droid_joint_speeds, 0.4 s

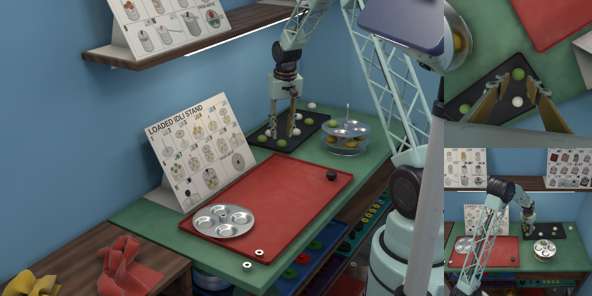R joints 34 35 104 -2 36 10, 677 -443 890, 7 -7 -99, 67 74 -1, 52. Torso joints 14. Camera -175 1226 1715, 51 -74 -43, -83 -56 -2

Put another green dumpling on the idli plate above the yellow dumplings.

[0.00, 0.03, 0.01, 0.00, -0.04, 0.00, 0.70, 0.000]
